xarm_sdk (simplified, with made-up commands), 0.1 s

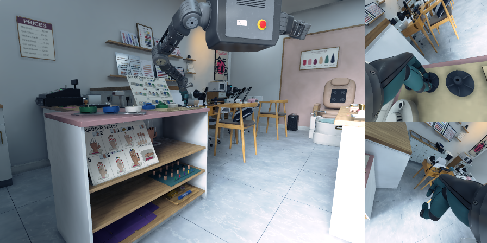R 544 -333 1260, 1 0 -100, 100 -1 1, 11, tips 17 29 107, 17 65 108, 7 44 74, -10 40 66. L 650 104 827, 0 1 -100, -90 43 0, 8, tips 15 -30 124, 16 -63 126, 6 -44 74, -10 -40 66. Base. Camera -900 531 916, 96 -25 -15, -25 -97 0
right.set_servo_cartesian([544.1, -332.6, 1259.6, 179.6, 0.0, 89.5])
right.set_gripper_position(94)
right.move_thumb(17.1, 28.9, 107.0)
right.move_index(17.4, 65.1, 108.0)
right.move_middle(6.6, 43.9, 73.9)
right.move_ring(-9.9, 40.2, 65.9)
left.set_servo_cartesian([650.1, 104.3, 826.6, 179.9, 0.3, -115.4])
left.set_gripper_position(71)
left.move_thumb(15.1, -30.3, 124.4)
left.move_index(15.7, -63.1, 125.6)
left.move_middle(5.8, -43.5, 73.7)
left.move_ring(-10.0, -40.4, 66.3)
base.move(0.0, 0.0, 0.0)

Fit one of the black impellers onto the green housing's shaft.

right.set_servo_cartesian([544.0, -332.6, 1259.5, 179.6, 0.0, 89.5])
right.set_gripper_position(95)
right.move_thumb(17.2, 28.3, 106.8)
right.move_index(17.9, 64.9, 108.2)
right.move_middle(6.5, 43.5, 73.5)
right.move_ring(-9.9, 40.3, 65.3)
left.set_servo_cartesian([650.2, 104.4, 826.7, 179.9, 0.4, -115.3])
left.set_gripper_position(17)
left.move_thumb(15.0, -33.7, 124.4)
left.move_index(15.7, -57.4, 125.7)
left.move_middle(5.7, -43.6, 73.8)
left.move_ring(-10.0, -40.4, 66.4)
